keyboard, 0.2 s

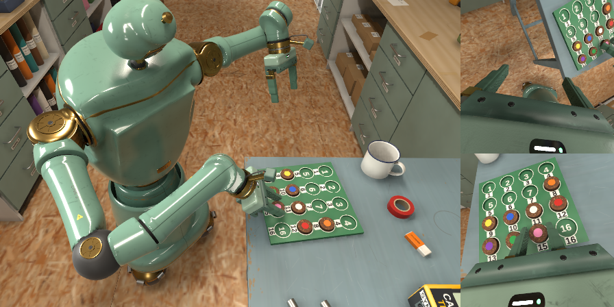R 123 674 452, 71 70 5, 7 0 -100, 37. L 167 557 786, 20 92 -33, -60 -15 -79, 110. Camera 709, 0 73 69, 100 0 0

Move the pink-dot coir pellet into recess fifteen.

R> f7 s1 x4
